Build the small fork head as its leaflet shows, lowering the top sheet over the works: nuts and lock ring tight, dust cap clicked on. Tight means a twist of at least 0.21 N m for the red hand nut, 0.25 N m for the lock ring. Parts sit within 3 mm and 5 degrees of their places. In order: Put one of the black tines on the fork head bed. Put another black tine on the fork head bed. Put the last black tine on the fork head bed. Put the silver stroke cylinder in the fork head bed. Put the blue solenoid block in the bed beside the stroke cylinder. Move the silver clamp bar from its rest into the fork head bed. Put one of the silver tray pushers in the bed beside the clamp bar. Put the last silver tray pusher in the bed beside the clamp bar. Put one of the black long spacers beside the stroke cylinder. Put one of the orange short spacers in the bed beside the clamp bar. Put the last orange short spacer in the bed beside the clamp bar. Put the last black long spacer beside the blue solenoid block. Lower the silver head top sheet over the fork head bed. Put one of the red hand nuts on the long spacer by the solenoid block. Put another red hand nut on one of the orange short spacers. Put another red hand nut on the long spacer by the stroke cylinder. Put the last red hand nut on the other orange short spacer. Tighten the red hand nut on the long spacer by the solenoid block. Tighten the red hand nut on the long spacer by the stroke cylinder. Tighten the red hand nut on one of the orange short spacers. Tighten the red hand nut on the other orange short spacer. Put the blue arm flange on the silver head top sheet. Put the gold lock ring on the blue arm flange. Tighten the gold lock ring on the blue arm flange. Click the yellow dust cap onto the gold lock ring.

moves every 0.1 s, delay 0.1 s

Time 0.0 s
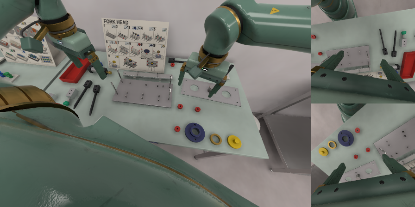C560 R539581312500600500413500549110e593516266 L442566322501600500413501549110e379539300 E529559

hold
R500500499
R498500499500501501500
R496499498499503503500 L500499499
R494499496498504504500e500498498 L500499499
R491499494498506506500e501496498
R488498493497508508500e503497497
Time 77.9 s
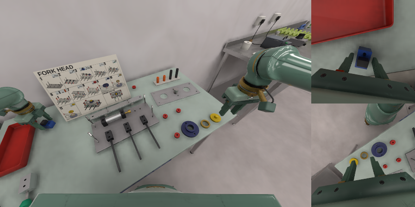C549 R575589311500600500401500487043e629541264 L343634328500600500494500600054e372555267 E500549

hold
hold
hold
L500499499500500500460
L500499500500500500460
L500500500500500500463
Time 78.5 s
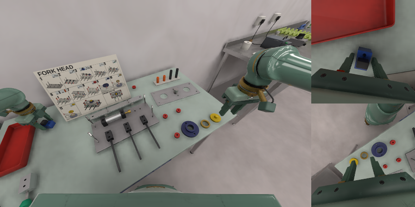C549 R575589311500600499401500487043e629541264 L343635328500600500495500600037e372555266 E500549

hold
L500498499
L500488499
L500476500
L500472500
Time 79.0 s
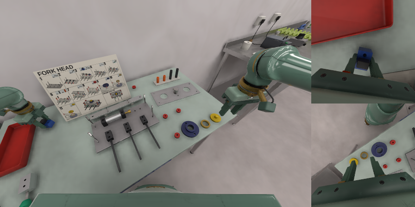C549 R575589311500600499401500487043e630540264 L343630328500600500495500600035e371553265 E500549

L500475500
L500485500
L500494500
hold
hold
hold
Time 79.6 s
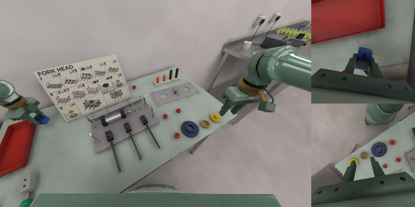C549 R575589311500600499401500487043e629541264 L343624328500600500495500600035e370550263 E500549

hold
L501499500
L501499501
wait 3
L506487500501499500500e496490495
L515475502501497500500
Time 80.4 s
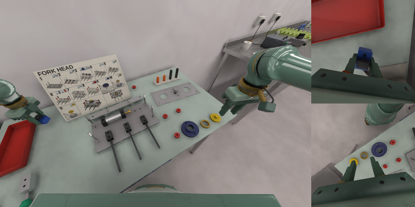C549 R575589311500600499401500487043e629541264 L343624328500600500495500600035e370550264 E500549

L530473505500496500500
L544479509500495500500
L551487511500495500500
L554493511500495499500
L555497511499495499500
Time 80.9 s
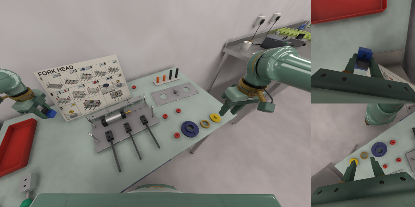C549 R575590312500600499401500487043e629541264 L363613332499600501486499599035e368545261 E500549

L556498511500495500500
L555499511500495500500
L555499511500495499500e510499519
L555499511500495499500e513497524
L554499510500495500500
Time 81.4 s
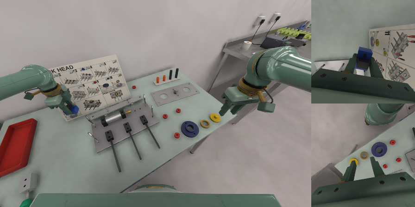C549 R575590312500600499401500487043e629541265 L392613338500600500477500597035e373545270 E500549

L555499510500495500500
L554499511500495500500
L554499511500495500500
L555499511501495499500
L555499510501495499500
